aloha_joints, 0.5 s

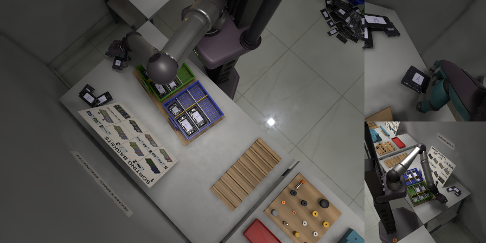R joints -33 74 -51 121 150 32 -88, 470 -136 805, 0 0 -100, 78 -62 0, 30, tips 16 16 109, 16 77 108, 7 45 63, -10 43 56, -22 42 51. Torso joints 734. Base. Camera 418 472 1972, -7 -15 -99, -89 45 0
[-0.574, 1.294, -0.886, 2.104, 2.610, 0.566, -1.541, 0.31, 0.016, 0.016, 0.109, 0.016, 0.077, 0.108, 0.007, 0.045, 0.063, -0.010, 0.043, 0.056, -0.022, 0.042, 0.051, 0.734, 0.000, 0.000, 0.000]

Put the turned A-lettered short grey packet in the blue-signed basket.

[-0.714, 0.836, -0.971, 2.196, 2.267, 0.243, -1.533, 0.16, 0.016, 0.025, 0.107, 0.017, 0.068, 0.106, 0.007, 0.045, 0.064, -0.011, 0.043, 0.057, -0.022, 0.042, 0.051, 0.733, 0.000, 0.000, 0.000]
